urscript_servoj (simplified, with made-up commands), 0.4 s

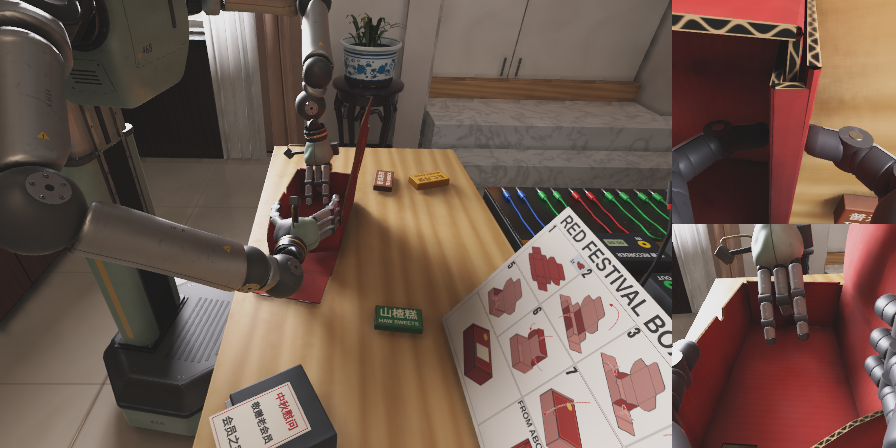R joints 47 55 -90 88 -4 56 129, 459 -100 104, -2 100 -3, 100 2 7, 116, tips 0 -68 145, 23 66 147, 0 66 147, -23 66 147. L joints 87 33 -117 113 -56 -23 72, 467 116 28, 19 -9 -98, 6 99 -8, 18, tips 0 20 128, 23 -91 138, 0 -16 129, -23 -93 137. Torso joints 733. Base. Camera 619 -817 586, -10 81 -58, 99 15 3
right: servoj([0.8143, 0.9614, -1.5676, 1.5412, -0.0707, 0.9783, 2.2516])
right: rq_move(20)
right: set_thumb([0.000, -0.068, 0.145])
right: set_index([0.023, 0.066, 0.147])
right: set_middle([0.000, 0.066, 0.147])
right: set_ring([-0.023, 0.066, 0.147])
left: servoj([1.5189, 0.5687, -2.0433, 1.9648, -0.9716, -0.3960, 1.2528])
left: rq_move(218)
left: set_thumb([0.000, 0.020, 0.128])
left: set_index([0.023, -0.091, 0.138])
left: set_middle([0.000, -0.016, 0.129])
left: set_ring([-0.023, -0.093, 0.137])
set_torso([0.733])
set_base([0.000, 0.000, 0.0000])

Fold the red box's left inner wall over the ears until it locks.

right: servoj([0.8080, 0.9546, -1.5660, 1.5304, -0.0732, 0.9855, 2.2641])
right: set_thumb([0.000, -0.069, 0.145])
right: set_middle([0.000, 0.067, 0.147])
right: set_ring([-0.023, 0.067, 0.147])
left: servoj([1.5268, 0.3731, -2.0377, 1.8097, -1.1979, -0.2519, 1.3925])
left: rq_move(231)
left: set_thumb([0.000, 0.017, 0.129])
left: set_index([0.023, -0.103, 0.129])
left: set_middle([0.000, -0.015, 0.130])
left: set_ring([-0.023, -0.103, 0.129])
set_base([0.000, 0.000, 0.0001])
